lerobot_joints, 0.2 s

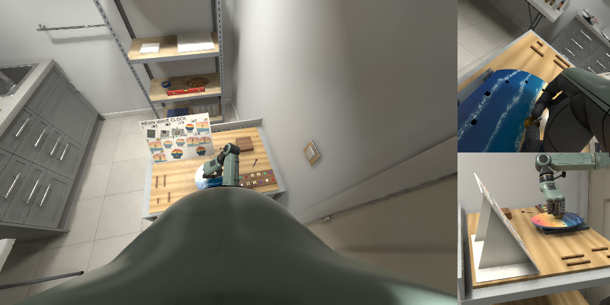R joints 5 11 79 36 -99 -101, 493 80 57, 0 -1 -100, -17 99 -1, 6, tips 22 37 128, 24 72 131, 8 54 76, -13 50 68. Torso joints 822. Base. Camera 99 -3 968, 53 -2 -85, -4 -100 0
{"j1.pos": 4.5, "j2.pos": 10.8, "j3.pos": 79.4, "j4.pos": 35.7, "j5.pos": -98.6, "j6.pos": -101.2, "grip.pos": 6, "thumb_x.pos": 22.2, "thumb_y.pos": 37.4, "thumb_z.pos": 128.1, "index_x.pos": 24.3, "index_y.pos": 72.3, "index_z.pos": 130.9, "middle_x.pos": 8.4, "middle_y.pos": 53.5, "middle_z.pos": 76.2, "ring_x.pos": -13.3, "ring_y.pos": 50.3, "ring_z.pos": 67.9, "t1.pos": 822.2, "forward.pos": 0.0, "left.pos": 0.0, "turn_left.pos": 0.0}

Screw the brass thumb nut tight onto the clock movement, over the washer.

{"j1.pos": 6.2, "j2.pos": 5.4, "j3.pos": 86.1, "j4.pos": 36.8, "j5.pos": -90.0, "j6.pos": -87.8, "grip.pos": 0, "thumb_x.pos": 24.2, "thumb_y.pos": 53.4, "thumb_z.pos": 121.1, "index_x.pos": 27.7, "index_y.pos": 55.3, "index_z.pos": 121.4, "middle_x.pos": 8.4, "middle_y.pos": 53.6, "middle_z.pos": 76.1, "ring_x.pos": -13.3, "ring_y.pos": 51.1, "ring_z.pos": 67.7, "t1.pos": 822.3, "forward.pos": 0.0, "left.pos": 0.0, "turn_left.pos": 0.0}
